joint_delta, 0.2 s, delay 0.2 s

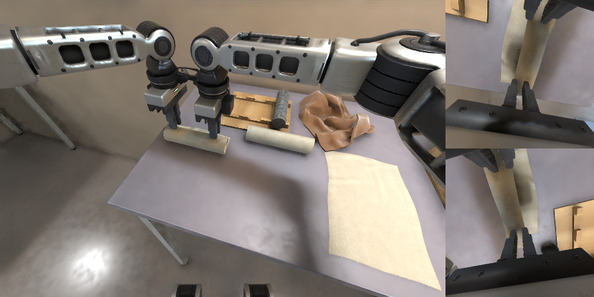R joints 89 7 -92 73 90 -87 -5, 480 21 55, 0 0 -100, 95 -31 0, 12. L joints 95 27 -101 79 96 -83 -58, 518 134 55, -1 0 -100, -95 32 1, 12. Torso joints 378. Base. Head 0 49. Camera 117 0 399, 66 0 -75, 0 -100 0

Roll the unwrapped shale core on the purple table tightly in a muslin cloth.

R496493501454498499461499 L489468504437501498470500 B500500500
